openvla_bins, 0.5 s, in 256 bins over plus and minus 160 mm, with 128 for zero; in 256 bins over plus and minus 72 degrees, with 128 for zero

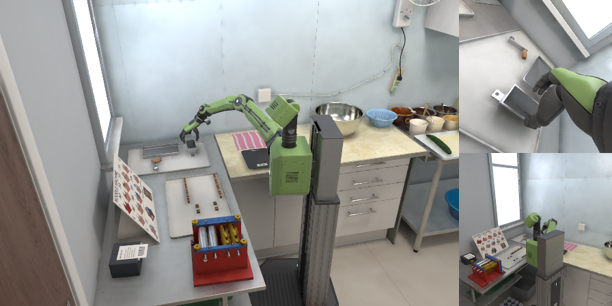R -243 -81 2317, -3 79 61, -97 12 -20, 63, tips 15 8 124, 24 85 125, 6 86 125, -10 40 66. Base. Camera 1973, -3 -87 -49

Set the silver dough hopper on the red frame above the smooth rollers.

129 148 139 132 130 128 168 128 128 128 128 128 128 128 128 128 128 128 128 128 128 128
